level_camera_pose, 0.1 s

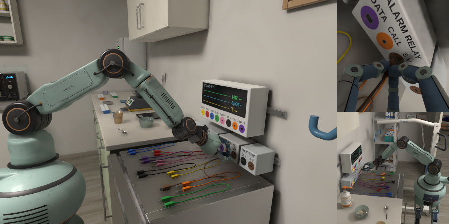R 256 399 841, 78 56 30, 57 -41 -71, 6, tips 0 -15 145, 1 1 138, -14 10 146. Base. Camera 483, 0 24 97, 100 0 0
R564600460578556530557459429006t500500500i500500500m500500500 B500500500

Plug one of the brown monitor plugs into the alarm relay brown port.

R565600461578556530557459429000t500513493i497499498m516485489
